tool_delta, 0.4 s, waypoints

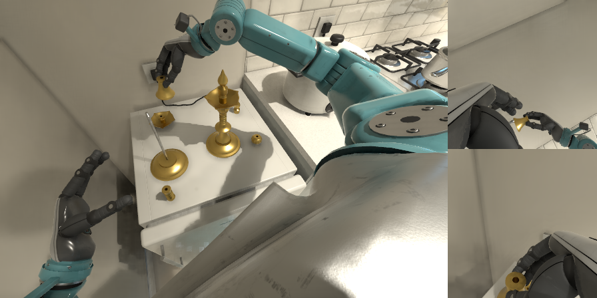R -161 279 441, -53 78 -33, -53 0 85, 18, tips 15 30 124, 22 63 126, 4 63 125. L -197 282 149, 69 -35 63, 67 0 -74, 96, tips 15 12 123, 21 -106 124, 4 -106 125. Base. Head -43 53. Camera 561, 0 80 60, 100 0 0

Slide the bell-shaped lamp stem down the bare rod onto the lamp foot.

R569446522494500508485t504523492i498483494m500492497 L500500500 B500500500 E500500
